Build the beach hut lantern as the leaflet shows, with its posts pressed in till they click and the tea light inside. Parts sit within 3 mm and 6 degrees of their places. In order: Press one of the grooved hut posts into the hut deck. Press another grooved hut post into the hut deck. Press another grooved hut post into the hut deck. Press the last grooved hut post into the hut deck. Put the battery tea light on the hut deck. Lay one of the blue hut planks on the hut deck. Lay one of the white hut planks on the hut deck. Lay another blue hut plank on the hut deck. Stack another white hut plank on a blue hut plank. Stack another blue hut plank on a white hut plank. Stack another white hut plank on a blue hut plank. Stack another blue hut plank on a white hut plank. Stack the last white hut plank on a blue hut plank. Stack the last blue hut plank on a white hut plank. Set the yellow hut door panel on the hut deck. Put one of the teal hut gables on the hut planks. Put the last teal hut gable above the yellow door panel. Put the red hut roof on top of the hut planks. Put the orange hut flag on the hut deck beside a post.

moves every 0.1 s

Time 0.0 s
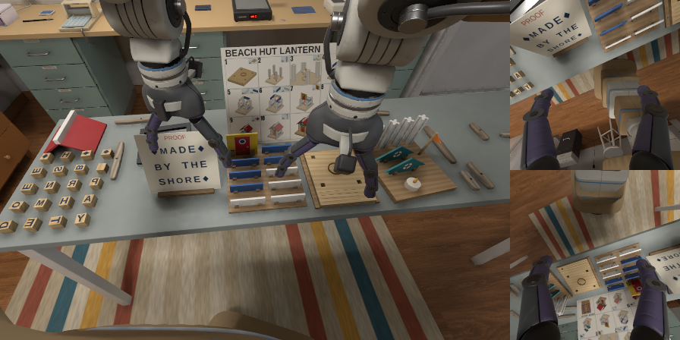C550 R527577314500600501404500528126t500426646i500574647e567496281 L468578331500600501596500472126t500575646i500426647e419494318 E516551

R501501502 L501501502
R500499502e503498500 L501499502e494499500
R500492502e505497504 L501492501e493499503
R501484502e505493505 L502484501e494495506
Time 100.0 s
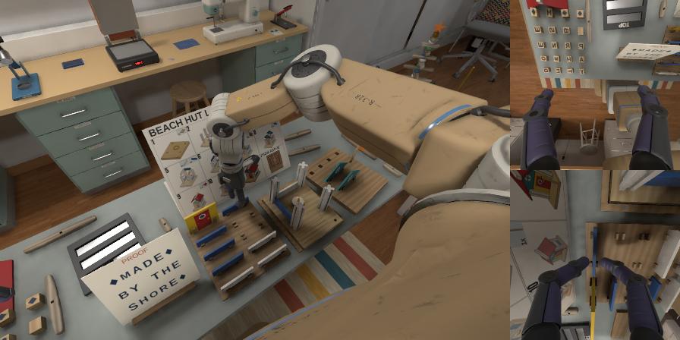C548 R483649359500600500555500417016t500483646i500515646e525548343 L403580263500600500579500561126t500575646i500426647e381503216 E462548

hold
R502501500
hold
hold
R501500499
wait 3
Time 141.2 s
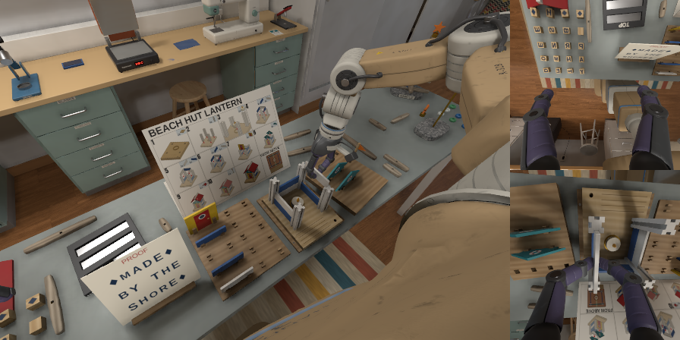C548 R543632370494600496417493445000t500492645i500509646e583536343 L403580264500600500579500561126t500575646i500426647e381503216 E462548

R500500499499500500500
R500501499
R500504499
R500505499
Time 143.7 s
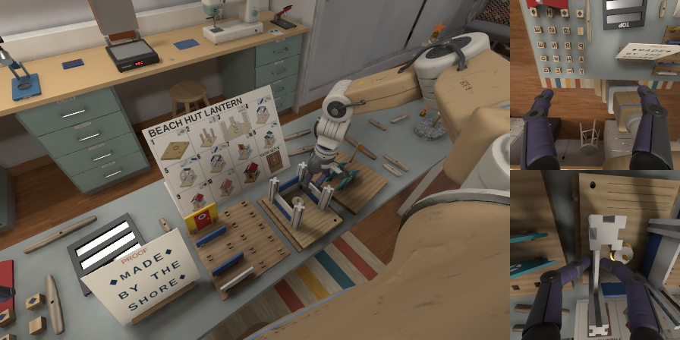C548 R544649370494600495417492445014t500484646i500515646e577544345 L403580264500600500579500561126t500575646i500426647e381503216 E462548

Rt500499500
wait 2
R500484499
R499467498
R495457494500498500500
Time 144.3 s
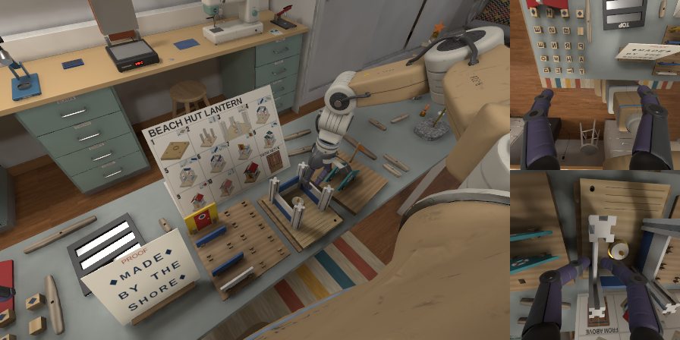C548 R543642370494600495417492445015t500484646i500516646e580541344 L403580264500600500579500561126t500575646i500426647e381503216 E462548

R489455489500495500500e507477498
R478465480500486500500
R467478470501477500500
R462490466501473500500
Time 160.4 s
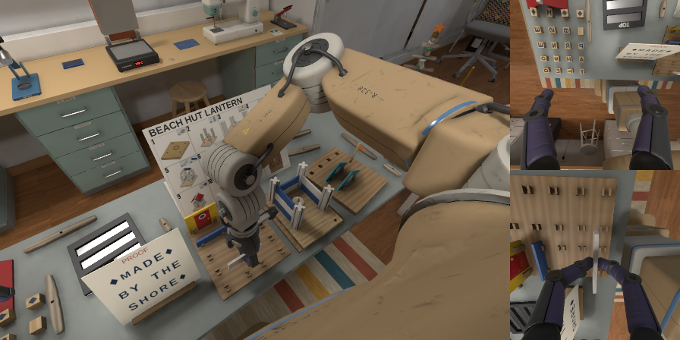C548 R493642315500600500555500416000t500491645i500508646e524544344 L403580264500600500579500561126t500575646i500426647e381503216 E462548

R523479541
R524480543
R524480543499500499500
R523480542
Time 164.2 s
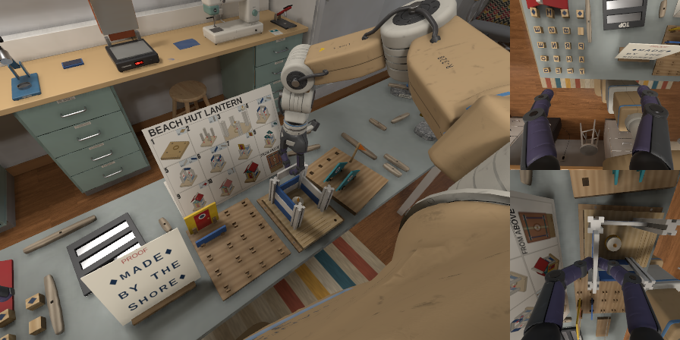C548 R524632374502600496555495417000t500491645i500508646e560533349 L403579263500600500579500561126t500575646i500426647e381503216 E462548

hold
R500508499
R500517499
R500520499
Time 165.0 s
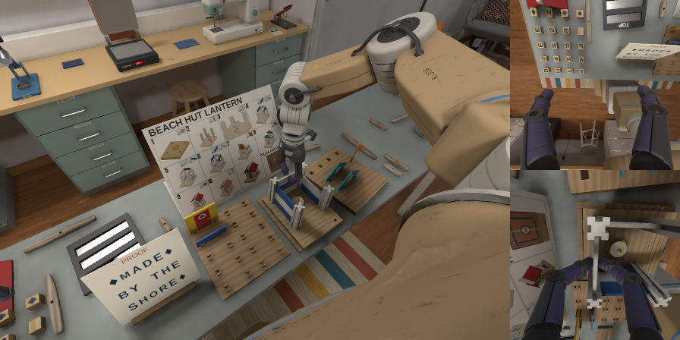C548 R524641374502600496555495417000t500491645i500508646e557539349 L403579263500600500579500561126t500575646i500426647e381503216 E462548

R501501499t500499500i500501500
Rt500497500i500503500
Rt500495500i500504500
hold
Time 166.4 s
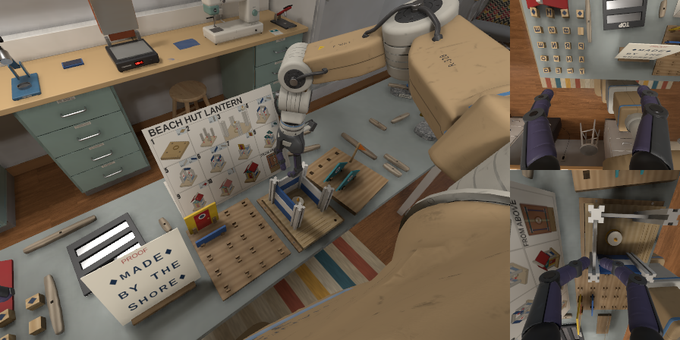C548 R520628371501600498555497417014t500484645i500515646e560533349 L403579263500600500579500561126t500575646i500426647e381503216 E462548

R463479472504500502500
R458493469505500503500e478494501
R456506467505500503500e469500501
R457513468505500504500
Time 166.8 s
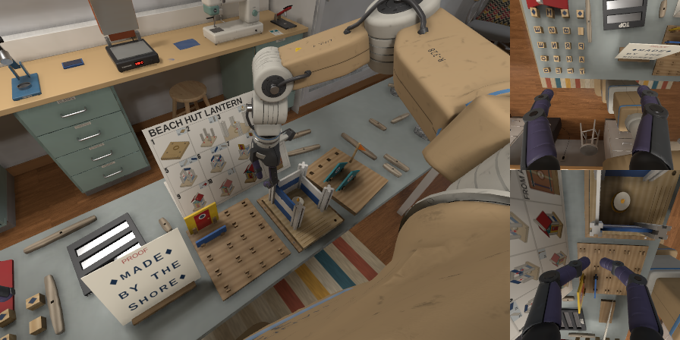C548 R501627358497600505555506417014t500484645i500515646e552531350 L403580264500600500579500561126t500575646i500426647e381503216 E462548

R458518468505500504500
R459520468504500504500
R459521468505499504500
R460521470505499504500
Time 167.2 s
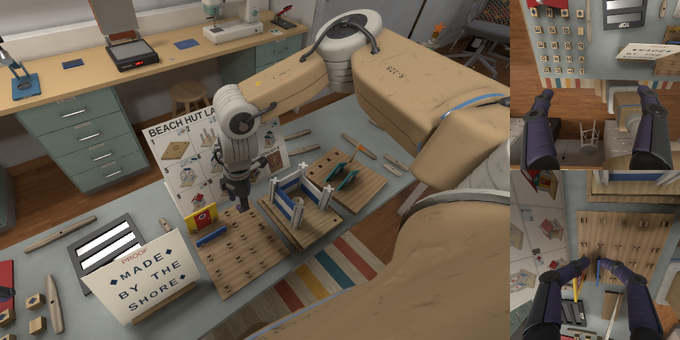C548 R483635345492599513555515418014t500484645i500515646e535537348 L403580263500600500579500561126t500575646i500426647e381503216 E462548

R460524470505500504500
R463527472505500504500e459520482
R474529479e469519483
R484528486
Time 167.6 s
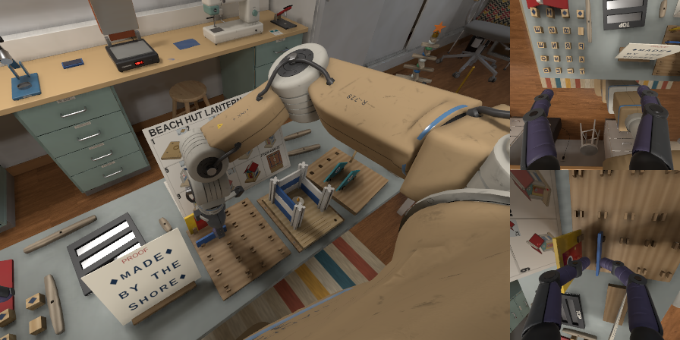C548 R469646335488598518554521419014t500484645i500515646e518546340 L403580263500600500579500561126t500575646i500426647e381503216 E462548

R494517494501500501500
R499507498
hold
R501500500
hold
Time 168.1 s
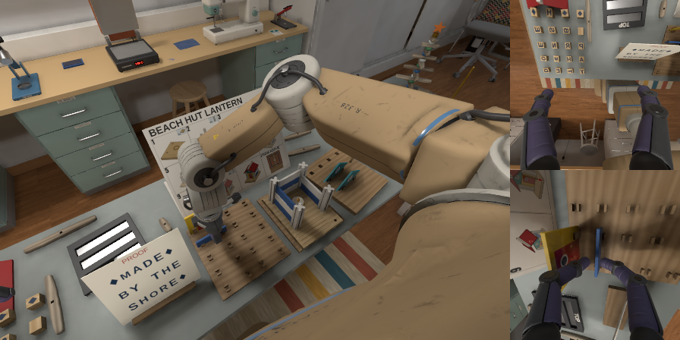C548 R467649334488597518554522419014t500484645i500515646e516550339 L403580263500600500579500561126t500575646i500426647e381503216 E462548

hold
R502501500
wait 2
R501500500
hold
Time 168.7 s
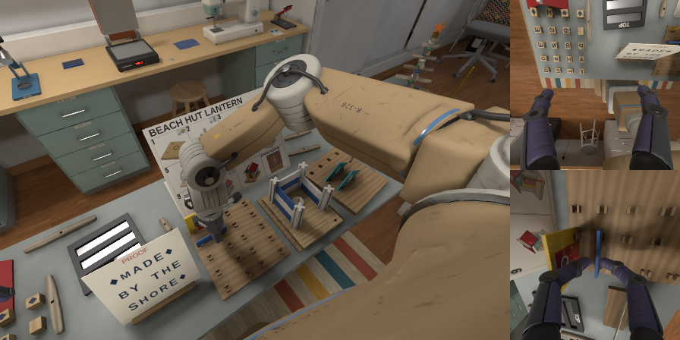C548 R468649334488597518554522419014t500484645i500515646e516550339 L403580263500600500579500561126t500575646i500426647e381503216 E462548

hold
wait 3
R500509498
R500518497t500504501i500496501
R500521497
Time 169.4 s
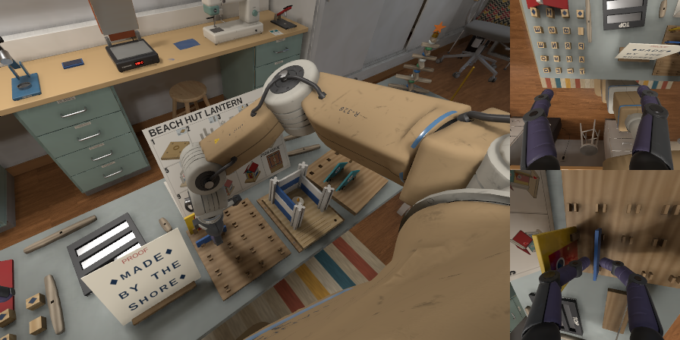C548 R468652334488598518554522419014t500484645i500515646e516552338 L403580263500600500579500561126t500575646i500426647e381503216 E462548

R500519499t500504500i500496500
R501512500t500506500i500494500
Ri500494500
Rt500503500i500494500
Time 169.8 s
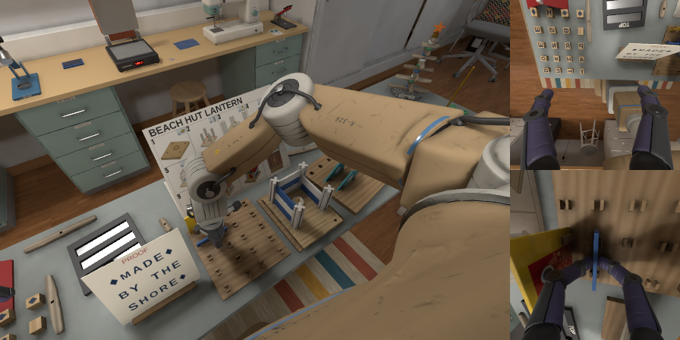C548 R467658334488598518554522419004t500490646i500510647e515556336 L403580263500600500579500561126t500575646i500426647e381503216 E462548

Rt500503498i500494497
R501499499t500508495i500488493
R502486500t500513493i500481489
R504472502500502500500
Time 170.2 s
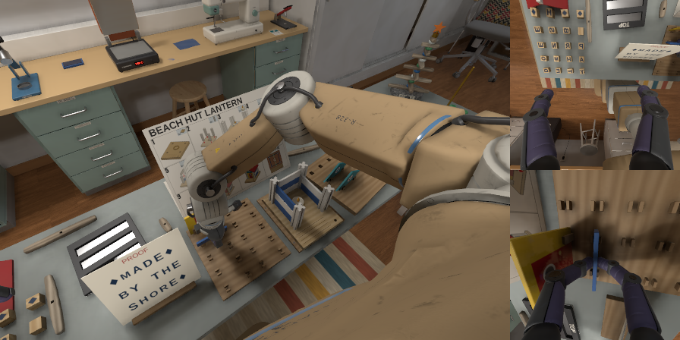C548 R468655334487597519554522419001t500491646i500508646e516554337 L403580263500600500579500561126t500575646i500426647e381503216 E462548

R515465506499507501500
R527466511499513502500
R536471516498519502500
R541475519497524502500e537480516
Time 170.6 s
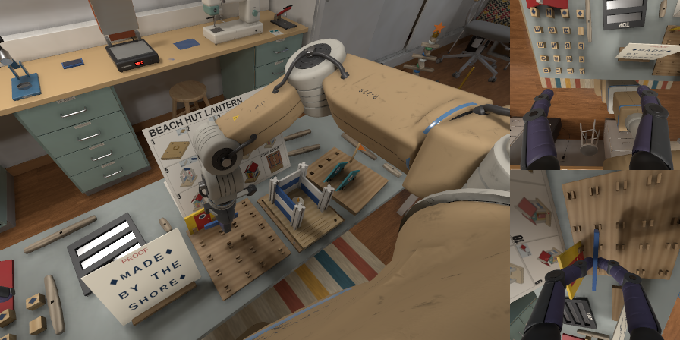C548 R478641338488597519538522410000t500491645i500508646e527545345 L403580263500600500579500561126t500575646i500426647e381503216 E462548

R542477520497526502500
R542479520496527501500
R543479520496527501500
R542480519496526501500
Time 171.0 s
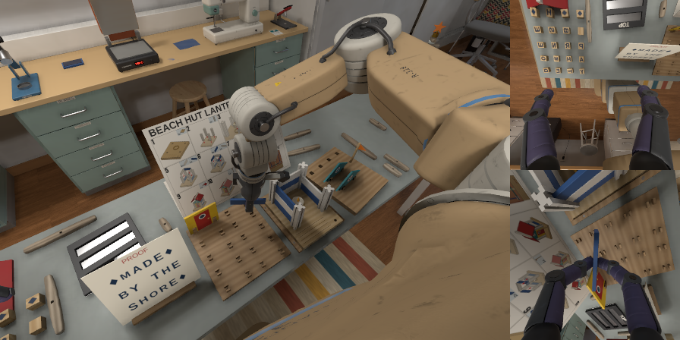C548 R493632346492598518504518402000t500491645i500508646e545538349 L403580263500600500579500561126t500575646i500426647e381503216 E462548

R544482520495527501500
R543485520495527501500
R543490520495526501500e540491495 Le501499501
R543494521495526501500
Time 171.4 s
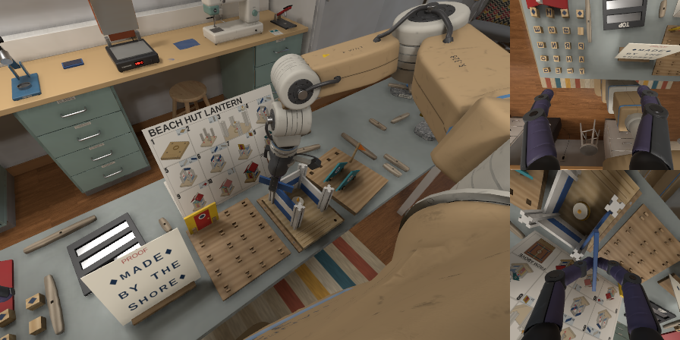C548 R515624356497599513460510409000t500491645i500508646e565534349 L403580263500600500579500561126t500575646i500426647e381503216 E462548

R544497521495527500500
R543499520494527500500
R543500520494526500500
R541502519494524500500
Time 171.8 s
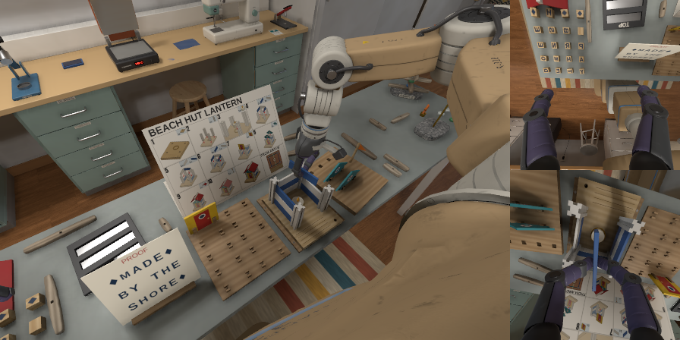C548 R534623365499600504427502432000t500491645i500508646e580534344 L403580264500600500579500561126t500575646i500426647e381503216 E462548

R530509514496516500500
R520515509498509499500
R510512504
hold
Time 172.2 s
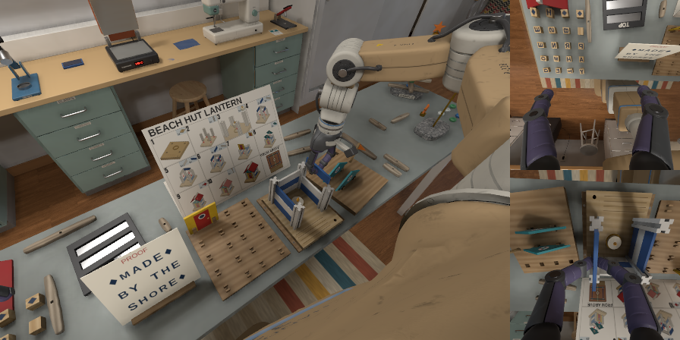C548 R543627370500600500417500445000t500491645i500508646e583536343 L403579264500600500579500561126t500575646i500426647e381503216 E462548

hold
hold
hold
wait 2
R499500498
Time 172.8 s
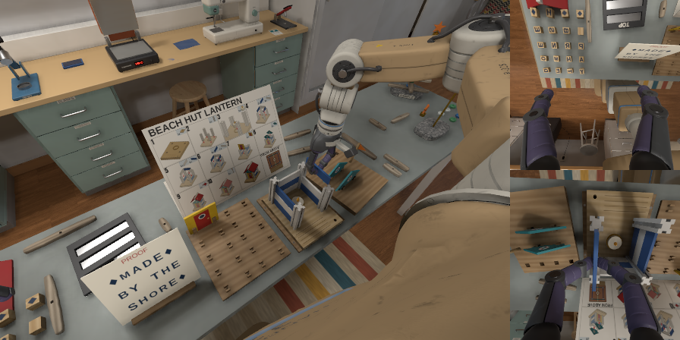C548 R543627370500600500417500445000t500491645i500508646e583536343 L403580264500600500579500561126t500575646i500426647e381503216 E462548

hold
hold
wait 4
R500502499500500501500
R500504499
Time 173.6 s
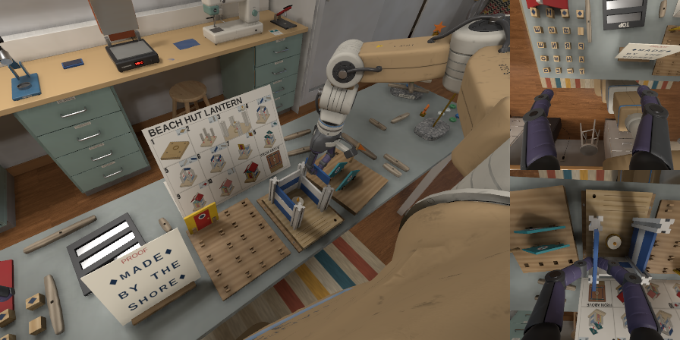C548 R543628370499600500417499445000t500491645i500508646e583536343 L403580264500600500579500561126t500575646i500426647e381503216 E462548

R500505499500500501500
R500504499
R501504499500500501500
R501505499
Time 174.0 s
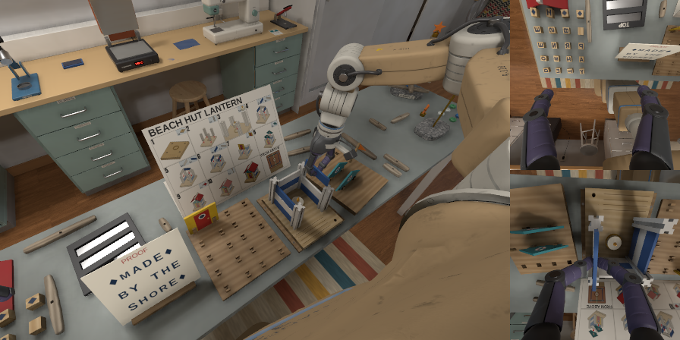C548 R543629370498600500417498444000t500491645i500508646e584537342 L403580264500600500579500561126t500575646i500426647e381503216 E462548

R500505499
R500505499
R500504499
hold
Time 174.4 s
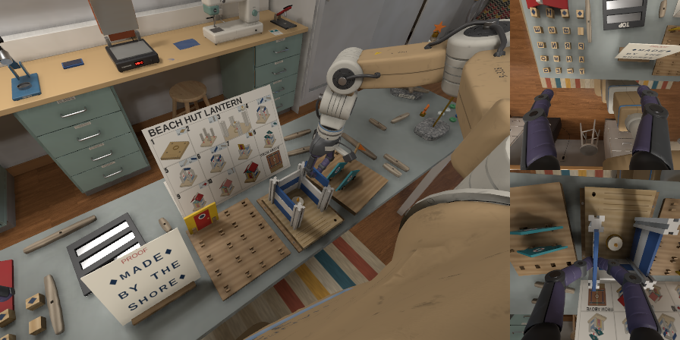C548 R543631370498600500417498445000t500491645i500508646e583538343 L403580264500600500579500561126t500575646i500426647e381503216 E462548

R500501498
hold
hold
R500508499
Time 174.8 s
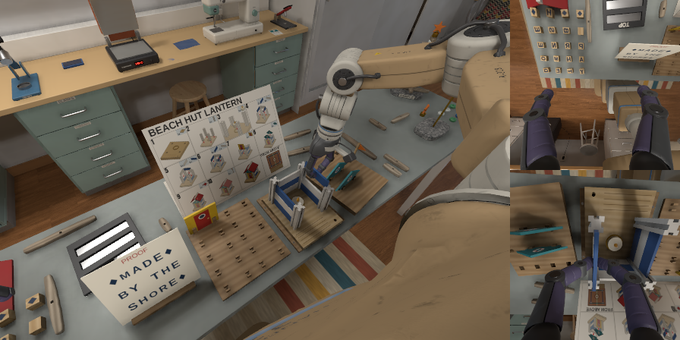C548 R543631370498600500417498444000t500491645i500508646e583538343 L403580264500600500579500561126t500575646i500426647e381503216 E462548

R500516499
R500520499
R500518499
R500513499
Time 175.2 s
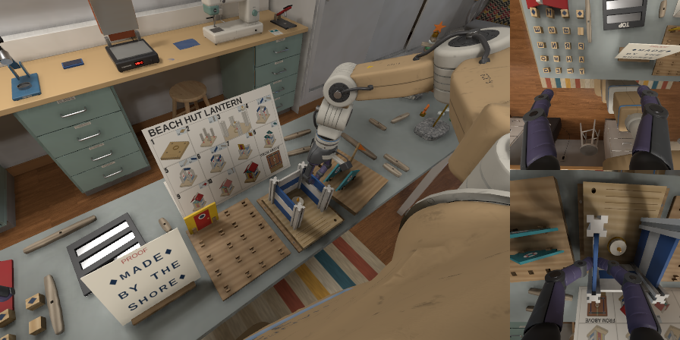C548 R543639370498600499417498444000t500491645i500508646e581541343 L403580264500600500579500561126t500575646i500426647e381503216 E462548

R500508498t500509496i500486494e497499501
Rt500503499i500495498
R500501499t500499500i500501500
Rt500497500i500503500
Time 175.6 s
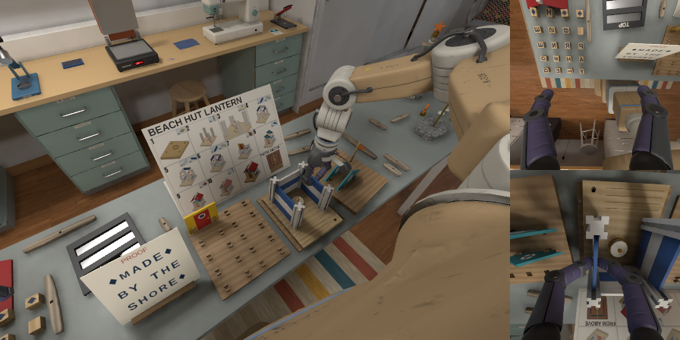C548 R543640370498600500417498445003t500490646i500509647e581541344 L403579264500600500579500561126t500575646i500426647e381503216 E462548

Rt500495500i500505500
Rt500494500i500506500
Rt500496500
hold
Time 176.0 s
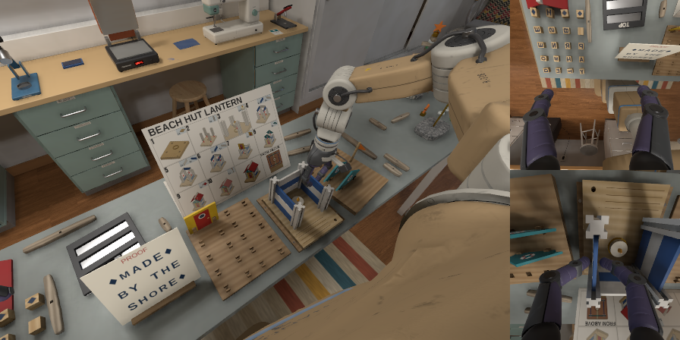C548 R543640370498600500417498444014t500484646i500515647e580541344 L403579264500600500579500561126t500575646i500426647e381503216 E462548

Ri500501500
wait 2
R500485499
R499469499
R492460496500498500500
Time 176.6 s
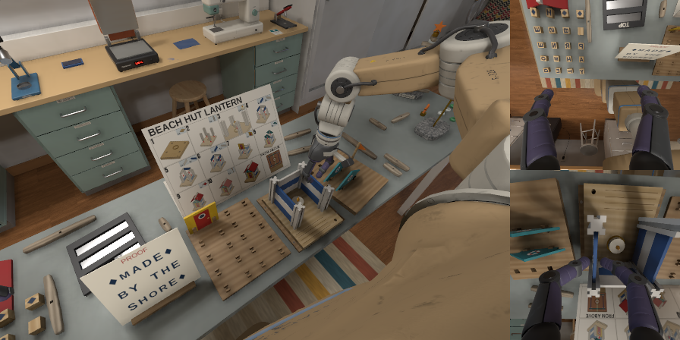C548 R543634370498600500417498444015t500484646i500516647e583538343 L403579264500600500579500561126t500575646i500426647e381503216 E462548

R483462493500494500500
R469475489500485499500
R456491486500476499500
R449501484500472500500
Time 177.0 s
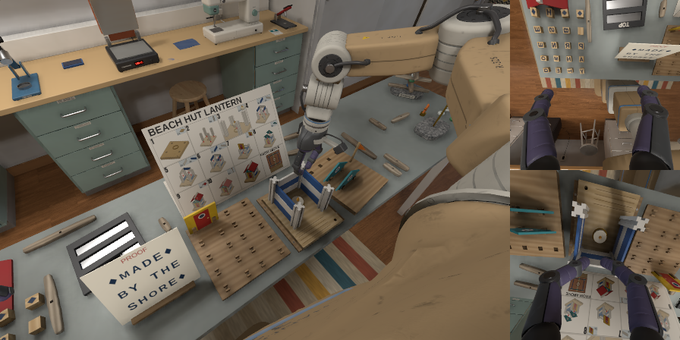C548 R533623367498600500427499432015t500484646i500516647e575534346 L403579264500600500579500561126t500575646i500426647e381503216 E462548

R451505483500472500500e457497511
R452505483500472500500e455496509
R452505483500472500500e453499506
R450505483500472500500e450500503
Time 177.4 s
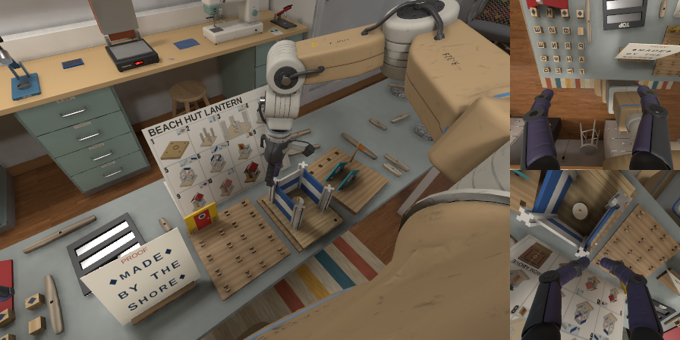C548 R511624360499600499462499407015t500484646i500516647e556533349 L403579263500600500579500561126t500575646i500426647e381503216 E462548

R451505484500472500500e450499500
R450505484501471501500
R452505484501472501500
R452505483500473500500
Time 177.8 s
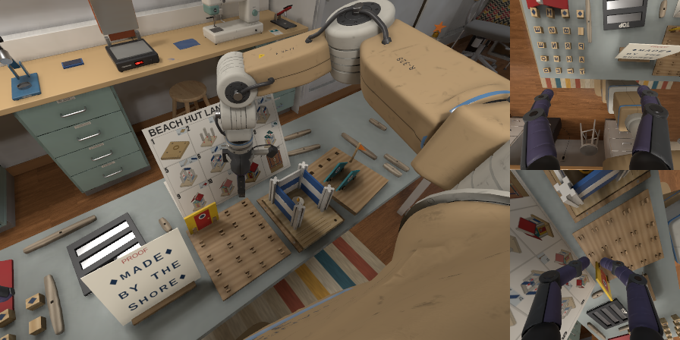C548 R487627353499600499510499400015t500484646i500516647e535534348 L403579263500600500579500561126t500575646i500426647e381503216 E462548

R451505483500473500500
R453506484501473500500
R456508485501474501500
R468513489500483501500
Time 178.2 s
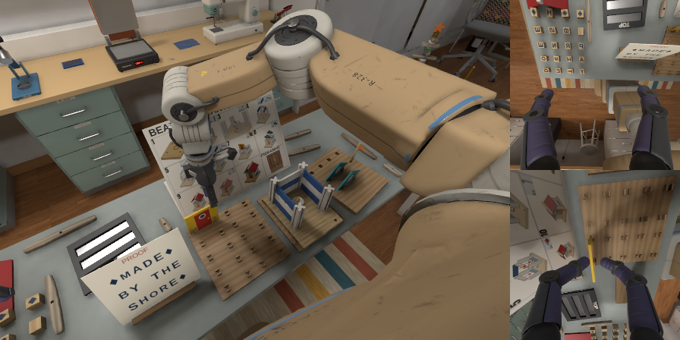C548 R466629346500600499548499413015t500484646i500516647e514536339 L403579263500600500579500561126t500575646i500426647e381503216 E462548

R479518492500491500500
R490513496
hold
R502501499501500501500
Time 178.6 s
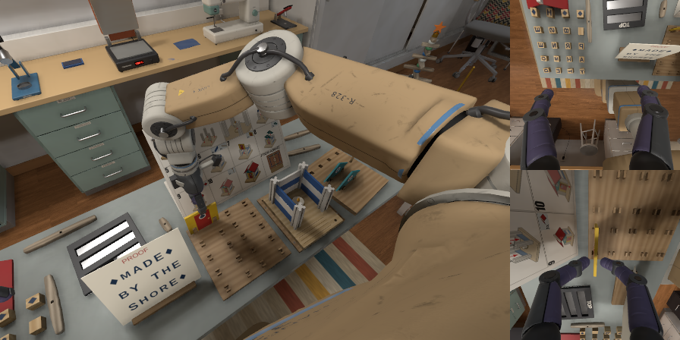C548 R460634344501600499555499417015t500484646i500516647e506540333 L403579263500600500579500561126t500575646i500426647e381503216 E462548

hold
hold
hold
hold
R502500500
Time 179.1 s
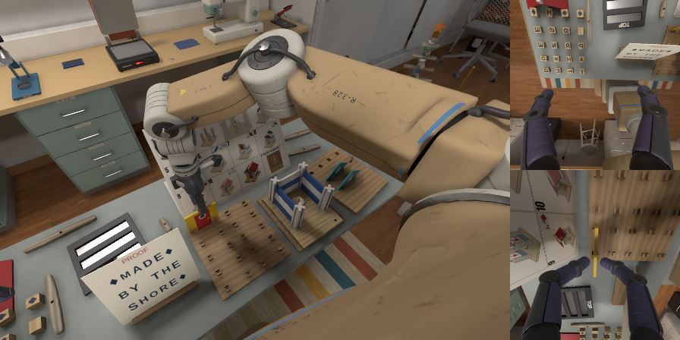C548 R460634344500600500555500417015t500484646i500516647e507539334 L403579263500600500579500561126t500575646i500426647e381503216 E462548

R503501500
hold
hold
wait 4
R501507499
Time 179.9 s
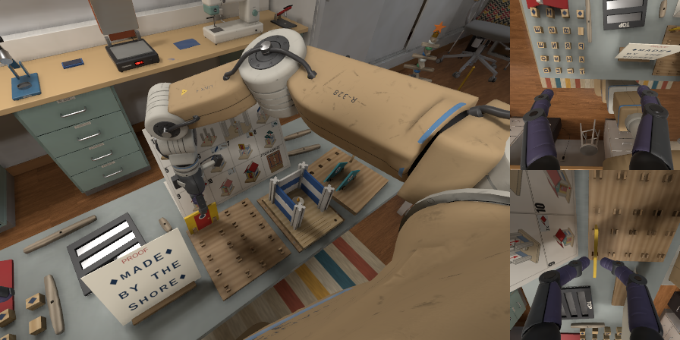C548 R460634345500600500555500417015t500484646i500516647e507539334 L403579263500600500579500561126t500575646i500426647e381503216 E462548

R501514499
R502516499
R502516498t500504500i500495500
R501516499
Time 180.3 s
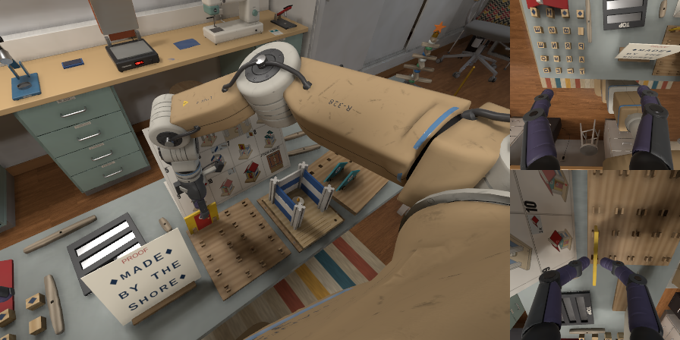C548 R461641344500600500555500417014t500485646i500515647e506544333 L403579263500600500579500561126t500575646i500426647e381503216 E462548

R501514499t500504500i500495500
R501509499t500504500i500495500
Rt500504500i500495500
Rt500504500i500495500
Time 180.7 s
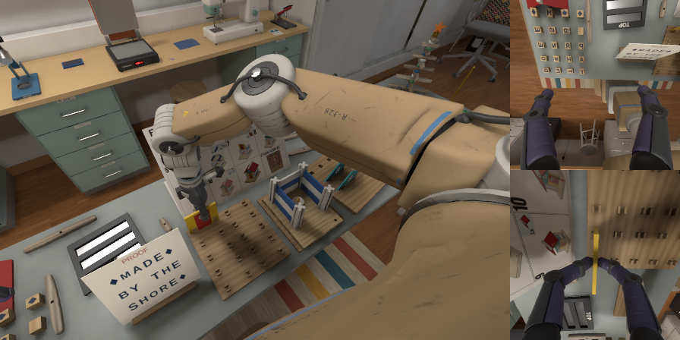C548 R460644344500600500555500417005t500489646i500510647e505547332 L403579263500600500579500561126t500575646i500426647e381503216 E462548

Rt500503499i500494498
R501498499t500509495i500485492
R502485499t500515492i500477486
R506470500t500516491i500476486
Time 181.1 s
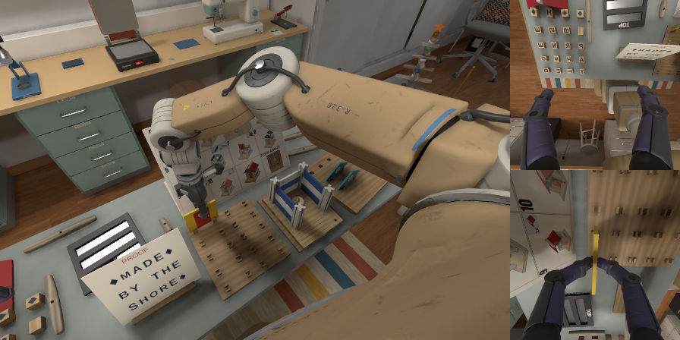C548 R461640344500600500555500417000t500491645i500508646e506545333 L403580263500600500579500561126t500575646i500426647e381503216 E462548

R520464501t500516492i500476487
R534466502499500500500e535469524
R544471503
R549476503
